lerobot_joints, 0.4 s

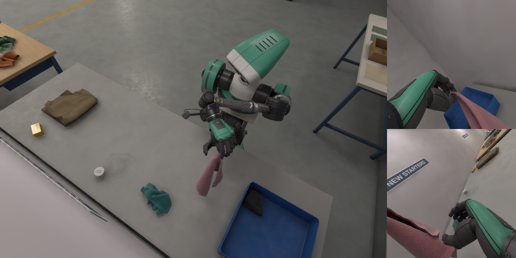R joints 21 -5 -57 109 -80 -90 150, 484 16 219, 99 15 0, 15 -99 -1, 46, tips 15 16 125, 21 77 126, 4 78 126, -13 78 122, -27 80 110. L joints 133 1 -99 59 53 -115 88, 600 80 470, 32 42 -85, -49 -69 -53, 0, tips 15 -43 123, 21 -58 125, 4 -55 124, -12 -52 122, -27 -54 109. Torso joints 240. Base. Camera 987 130 1161, -52 -24 -82, -49 87 5
{"right_j1.pos": 21.1, "right_j2.pos": -5.4, "right_j3.pos": -56.9, "right_j4.pos": 109.4, "right_j5.pos": -79.8, "right_j6.pos": -90.1, "right_j7.pos": 149.6, "right_grip.pos": 48, "right_thumb_x.pos": 15.0, "right_thumb_y.pos": 16.2, "right_thumb_z.pos": 124.5, "right_index_x.pos": 21.0, "right_index_y.pos": 77.0, "right_index_z.pos": 125.8, "right_middle_x.pos": 4.1, "right_middle_y.pos": 77.6, "right_middle_z.pos": 125.5, "right_ring_x.pos": -12.8, "right_ring_y.pos": 77.5, "right_ring_z.pos": 122.0, "right_little_x.pos": -27.3, "right_little_y.pos": 80.2, "right_little_z.pos": 109.5, "left_j1.pos": 132.5, "left_j2.pos": 0.8, "left_j3.pos": -99.3, "left_j4.pos": 59.4, "left_j5.pos": 52.9, "left_j6.pos": -115.0, "left_j7.pos": 88.2, "left_grip.pos": 0, "left_thumb_x.pos": 15.1, "left_thumb_y.pos": -42.5, "left_thumb_z.pos": 122.5, "left_index_x.pos": 21.4, "left_index_y.pos": -58.0, "left_index_z.pos": 125.3, "left_middle_x.pos": 3.7, "left_middle_y.pos": -55.5, "left_middle_z.pos": 124.3, "left_ring_x.pos": -12.1, "left_ring_y.pos": -51.6, "left_ring_z.pos": 121.6, "left_little_x.pos": -27.1, "left_little_y.pos": -53.7, "left_little_z.pos": 109.0, "t1.pos": 240.0, "forward.pos": 0.0, "left.pos": 0.0, "turn_left.pos": 0.0}

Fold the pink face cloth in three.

{"right_j1.pos": 22.4, "right_j2.pos": -5.0, "right_j3.pos": -57.7, "right_j4.pos": 109.2, "right_j5.pos": -78.9, "right_j6.pos": -91.3, "right_j7.pos": 149.7, "right_grip.pos": 48, "right_thumb_x.pos": 15.1, "right_thumb_y.pos": 15.9, "right_thumb_z.pos": 124.5, "right_index_x.pos": 21.0, "right_index_y.pos": 77.2, "right_index_z.pos": 125.8, "right_middle_x.pos": 4.1, "right_middle_y.pos": 77.7, "right_middle_z.pos": 125.5, "right_ring_x.pos": -12.8, "right_ring_y.pos": 77.7, "right_ring_z.pos": 122.0, "right_little_x.pos": -27.3, "right_little_y.pos": 79.8, "right_little_z.pos": 109.5, "left_j1.pos": 133.2, "left_j2.pos": -0.4, "left_j3.pos": -100.7, "left_j4.pos": 57.5, "left_j5.pos": 54.2, "left_j6.pos": -114.9, "left_j7.pos": 88.2, "left_grip.pos": 0, "left_thumb_x.pos": 16.9, "left_thumb_y.pos": -54.2, "left_thumb_z.pos": 117.7, "left_index_x.pos": 19.9, "left_index_y.pos": -48.4, "left_index_z.pos": 122.3, "left_middle_x.pos": 4.0, "left_middle_y.pos": -54.0, "left_middle_z.pos": 123.8, "left_ring_x.pos": -12.1, "left_ring_y.pos": -51.5, "left_ring_z.pos": 121.6, "left_little_x.pos": -27.1, "left_little_y.pos": -53.6, "left_little_z.pos": 109.0, "t1.pos": 239.8, "forward.pos": 0.0, "left.pos": -0.2, "turn_left.pos": 0.0}
